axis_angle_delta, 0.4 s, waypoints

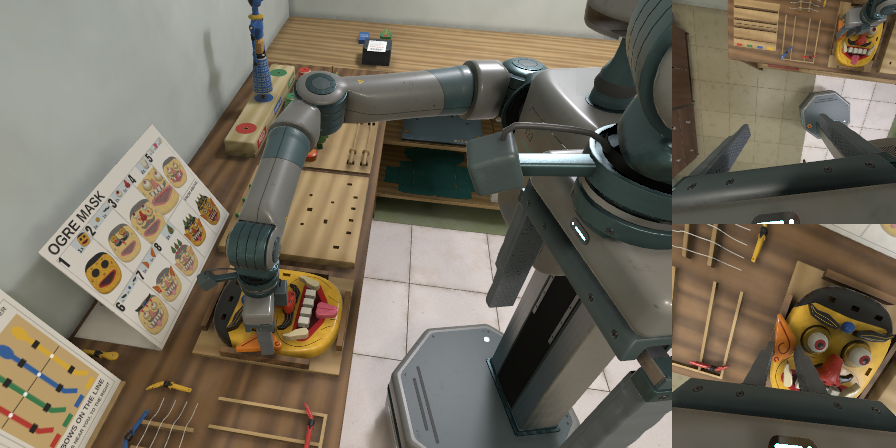R 628 109 34, 0 0 -100, -6 -100 0, 37. L 376 435 468, 0 0 -100, 0 -100 0, 128. Base. Camera 564 604 795, -9 -73 -68, -99 11 2

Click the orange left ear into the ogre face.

right position: 0.0 0.0 -0.5; gripper: 3.7
left position: 0.0 0.0 0.0; rotation: -0.06 1.00 -0.01 0.1
base: 0.0 0.0 0.0
